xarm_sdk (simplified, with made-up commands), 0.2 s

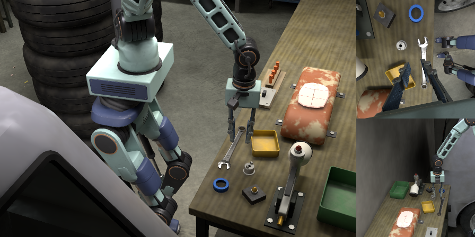R 395 -148 90, 1 -2 -100, -100 -6 0, 33. Base. Camera 495 -1119 899, -23 76 -61, 96 26 -4
arm.set_servo_cartesian([394.7, -148.4, 90.0, -179.7, -0.9, -86.8])
arm.set_gripper_position(205)
base.move(0.0, 0.0, 0.0)

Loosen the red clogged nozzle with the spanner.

arm.set_servo_cartesian([375.4, -118.6, 77.8, -179.8, -0.5, -92.4])
base.move(-0.1, 0.0, 0.0)
